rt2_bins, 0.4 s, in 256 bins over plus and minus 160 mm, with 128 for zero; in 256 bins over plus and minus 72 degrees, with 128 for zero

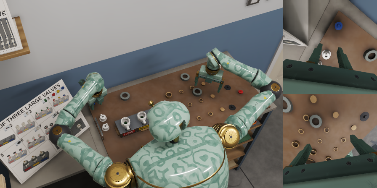R 445 -374 148, 0 0 -100, -71 -70 0, 110. L 607 186 88, 13 4 -99, 33 -95 1, 42. Base. Camera -355 362 1348, 58 -26 -78, -40 -92 1

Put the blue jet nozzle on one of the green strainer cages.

0 128 128 128 128 128 128 0 171 128 116 125 140 126 157 128 128 128
